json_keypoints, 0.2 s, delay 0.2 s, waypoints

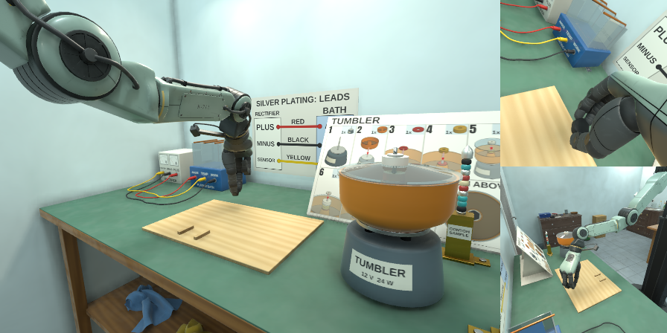R 759 307 74, 0 0 -100, 64 77 0, 23, tips 20 34 149, 31 76 150, 8 77 150, -13 50 69. Camera 334 -336 272, 59 79 -18, 79 -61 -4
{"arm": {"points": [758.4, 306.8, 194.1, 744.8, 290.5, 74.1, 772.3, 323.5, 74.1], "thumb": [20.1, 34.2, 148.8], "index": [31.0, 75.7, 150.0], "middle": [8.3, 76.6, 150.4], "ring": [-13.5, 49.7, 69.1]}}

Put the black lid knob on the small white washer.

{"arm": {"points": [757.8, 275.6, 209.6, 749.1, 264.9, 89.6, 767.4, 286.8, 89.7], "thumb": [20.1, 43.2, 146.8], "index": [29.7, 71.9, 149.0], "middle": [7.4, 69.7, 147.5], "ring": [-13.5, 52.2, 67.1]}}
